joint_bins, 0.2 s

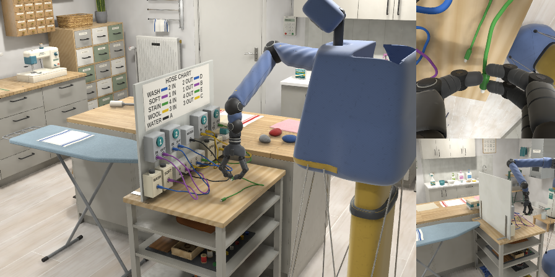R joints 94 34 -125 119 -50 -8 -24, 579 -96 124, -6 17 -98, -97 -23 1, 4, tips 0 -16 159, 15 9 162, -15 13 161. Torso joints 884. Base. Camera -578 1976 1134, 50 -80 -32, -85 -53 -2

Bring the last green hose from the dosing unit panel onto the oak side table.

119 130 124 122 130 120 124 0 128 129 127 128 127 127 128 127 127 128 128 128 128
